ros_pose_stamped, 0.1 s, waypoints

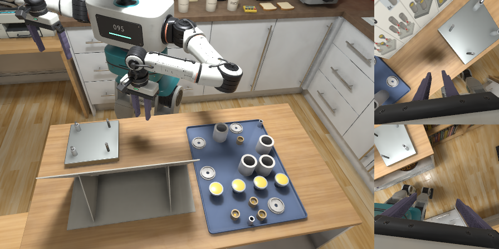R 259 -259 232, 0 0 -100, 0 -100 0, 128. L 350 189 121, 1 0 -100, -2 -100 0, 34. Base. Camera 928 560 837, -63 -20 -75, -35 93 5
right_pose: {position: {x: 0.2594, y: -0.2592, z: 0.2319}, orientation: {x: -1.000, y: 0.000, z: 0.000, w: 0.001}}
right_gripper: {position: 0.1280}
left_pose: {position: {x: 0.3501, y: 0.1891, z: 0.1206}, orientation: {x: 1.000, y: -0.009, z: 0.005, w: 0.002}}
left_gripper: {position: 0.0338}
base: {forward: 0.0000, left: 0.0000, turn_left: 0.000}

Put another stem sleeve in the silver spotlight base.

right_pose: {position: {x: 0.2597, y: -0.2596, z: 0.2318}, orientation: {x: -1.000, y: 0.000, z: 0.000, w: 0.001}}
left_pose: {position: {x: 0.3360, y: 0.2177, z: 0.1186}, orientation: {x: 0.999, y: -0.043, z: -0.001, w: -0.003}}
